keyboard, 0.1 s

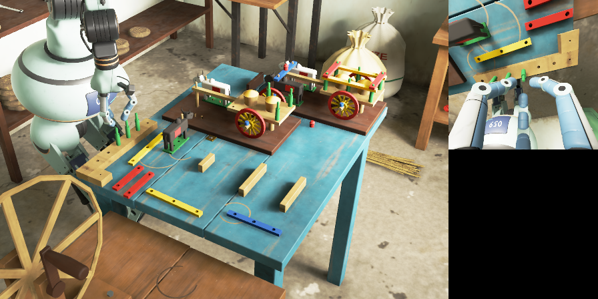R -290 741 1184, 0 100 0, -97 0 -25, 26, tips 0 -21 146, 18 11 147, -19 11 147. Base. Camera 849, 0 58 81, 100 1 0

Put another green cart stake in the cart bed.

> a1 f4
